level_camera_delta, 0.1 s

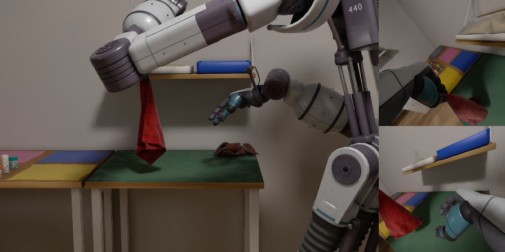R 90 250 1907, -76 65 -9, -12 -1 99, 34, tips 21 31 153, 30 86 155, 6 85 155. L -162 86 1885, -3 100 -6, 92 0 -39, 0, tips 21 -48 154, 31 -62 155, 6 -61 155. Base. Camera 1202, 0 14 99, 100 1 0

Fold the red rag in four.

R511516491499506508501t500500500i500500500 L503494499495496502500t503480493i498514494m501507496 B500500500
